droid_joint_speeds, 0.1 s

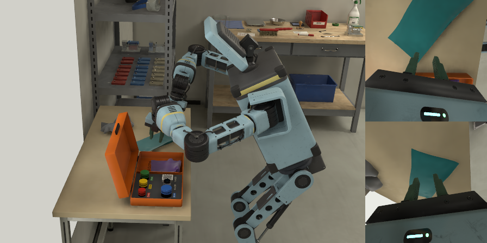R joints 129 35 -103 118 -99 67 10, 477 -79 73, 25 20 -95, -95 26 -19, 36. L joints 101 35 -69 103 -100 85 -43, 529 102 73, 12 -30 -95, -94 26 -20, 36. Torso joints 391. Base. Camera 379 2057 1052, 1 -91 -41, -100 -3 3

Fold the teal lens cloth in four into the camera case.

[-0.17, 0.12, 0.14, -0.46, 0.54, -0.16, -1.27, 0.68, -0.02, -0.09, 0.03, 0.03, 0.01, 0.03, 0.68, 0.67, 0.000, 0.000, 0.000, 0.00]
